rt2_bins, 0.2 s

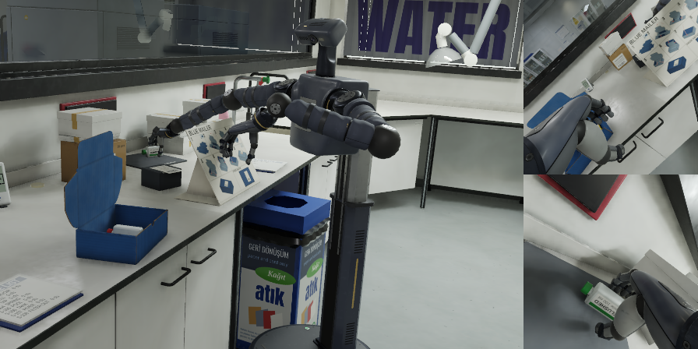R 438 -888 46, 11 -36 -93, 27 -89 38, 67, tips 15 6 124, 21 88 125, 4 88 125, -12 88 122, -28 90 109. L 470 233 252, 10 -15 -98, -56 81 -18, 54, tips 15 -12 124, 21 -81 126, 4 -82 126, -12 -82 122, -28 -84 109. Base. Camera 1158 1859 622, -42 -88 -23, -91 41 6

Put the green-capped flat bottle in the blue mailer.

0 128 128 124 128 128 128 78 128 128 128 128 128 128 128 128 128 128 128 128 128 128 128 128 128 128 128 128 128 111 128 128 128 128 128 128 128 128 128 128 128 128 128 128 128 128 128 128
